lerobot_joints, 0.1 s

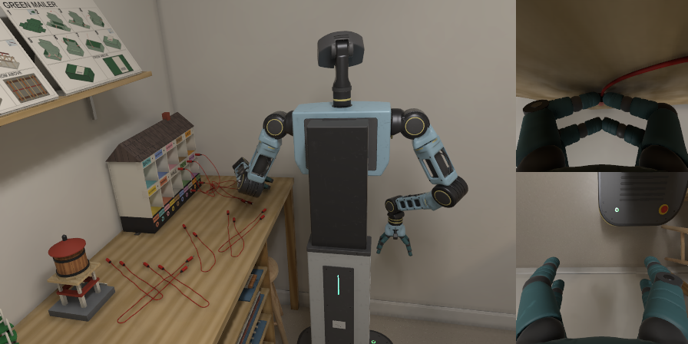R joints -6 33 -45 91 20 -64 -48, 265 -200 658, 0 0 -100, 0 100 0, 112, tips 19 -66 131, 19 66 131, -19 66 131, -19 -66 131. L joints -6 25 23 85 65 -63 -152, 483 417 851, 63 -34 -70, 48 88 0, 2, tips 19 8 109, 19 -10 109, -19 -6 108, -19 6 108. Torso joints 791. Base. Camera -1376 -122 1681, 89 28 -36, 27 -96 -8
{"right_j1.pos": -6.2, "right_j2.pos": 32.6, "right_j3.pos": -44.7, "right_j4.pos": 90.7, "right_j5.pos": 19.8, "right_j6.pos": -63.8, "right_j7.pos": -48.0, "right_grip.pos": 100, "right_thumb_x.pos": 18.6, "right_thumb_y.pos": -65.9, "right_thumb_z.pos": 131.1, "right_index_x.pos": 18.6, "right_index_y.pos": 65.7, "right_index_z.pos": 131.2, "right_middle_x.pos": -18.6, "right_middle_y.pos": 65.7, "right_middle_z.pos": 131.2, "right_ring_x.pos": -18.6, "right_ring_y.pos": -65.7, "right_ring_z.pos": 131.2, "left_j1.pos": -6.4, "left_j2.pos": 25.2, "left_j3.pos": 23.1, "left_j4.pos": 85.2, "left_j5.pos": 64.7, "left_j6.pos": -62.8, "left_j7.pos": -151.6, "left_grip.pos": 2, "left_thumb_x.pos": 18.6, "left_thumb_y.pos": 8.5, "left_thumb_z.pos": 108.6, "left_index_x.pos": 18.6, "left_index_y.pos": -9.7, "left_index_z.pos": 108.6, "left_middle_x.pos": -18.6, "left_middle_y.pos": -6.0, "left_middle_z.pos": 107.9, "left_ring_x.pos": -18.6, "left_ring_y.pos": 6.4, "left_ring_z.pos": 107.8, "t1.pos": 791.1, "forward.pos": 0.0, "left.pos": 0.0, "turn_left.pos": 0.0}

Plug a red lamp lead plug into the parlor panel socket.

{"right_j1.pos": -6.2, "right_j2.pos": 32.6, "right_j3.pos": -44.7, "right_j4.pos": 90.7, "right_j5.pos": 19.8, "right_j6.pos": -63.8, "right_j7.pos": -48.0, "right_grip.pos": 100, "right_thumb_x.pos": 18.6, "right_thumb_y.pos": -65.8, "right_thumb_z.pos": 131.2, "right_index_x.pos": 18.6, "right_index_y.pos": 65.7, "right_index_z.pos": 131.2, "right_middle_x.pos": -18.6, "right_middle_y.pos": 65.7, "right_middle_z.pos": 131.2, "right_ring_x.pos": -18.6, "right_ring_y.pos": -65.7, "right_ring_z.pos": 131.2, "left_j1.pos": -6.7, "left_j2.pos": 25.3, "left_j3.pos": 23.3, "left_j4.pos": 86.3, "left_j5.pos": 64.6, "left_j6.pos": -63.3, "left_j7.pos": -150.7, "left_grip.pos": 0, "left_thumb_x.pos": 18.6, "left_thumb_y.pos": 2.6, "left_thumb_z.pos": 103.8, "left_index_x.pos": 18.6, "left_index_y.pos": -0.7, "left_index_z.pos": 101.8, "left_middle_x.pos": -18.6, "left_middle_y.pos": 1.3, "left_middle_z.pos": 101.8, "left_ring_x.pos": -18.6, "left_ring_y.pos": -1.0, "left_ring_z.pos": 101.7, "t1.pos": 791.0, "forward.pos": -0.1, "left.pos": 0.1, "turn_left.pos": 0.0}
